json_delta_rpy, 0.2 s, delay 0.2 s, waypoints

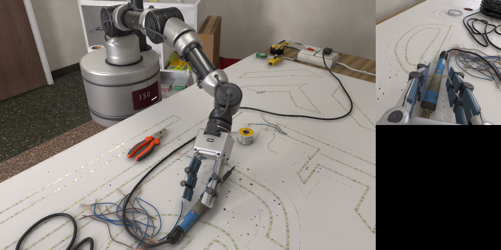R 737 -344 54, 27 -78 -56, -96 -22 -15, 45. Camera 1053 -728 585, -56 62 -56, 74 67 -1

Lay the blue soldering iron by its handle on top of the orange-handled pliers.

{"arm": {"position": {"x": 3.7, "y": -2.3, "z": -16.6}, "rotation": {"roll": -0.2, "pitch": 0.0, "yaw": 0.1}}}
